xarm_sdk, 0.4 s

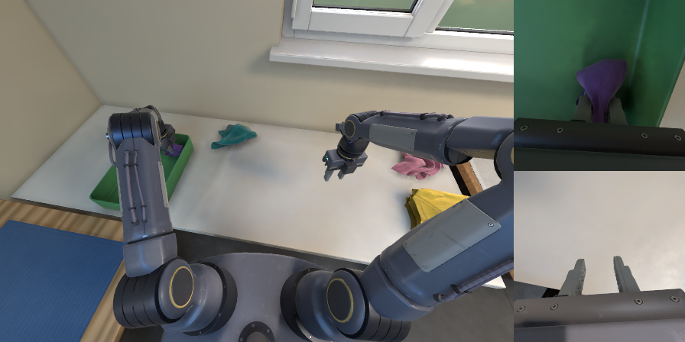R 425 -239 171, -1 0 -100, 22 -98 0, 39. L 631 426 33, 16 -2 -99, 98 -14 16, 16. Base. Head 3 55. Camera 46 4 728, 57 3 -82, 5 -100 0
right.set_servo_cartesian([424.9, -239.0, 170.5, -179.8, 0.3, 12.6])
right.set_gripper_position(305)
left.set_servo_cartesian([631.0, 425.6, 32.8, 170.9, -0.1, 82.1])
left.set_gripper_position(126)
base.move(0.0, 0.0, 0.0)
head.move(2.9, 55.0)

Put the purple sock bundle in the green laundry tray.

left.set_servo_cartesian([631.4, 425.9, 22.6, 170.9, -0.1, 82.1])
left.set_gripper_position(116)
base.move(0.0, 0.1, 0.0)
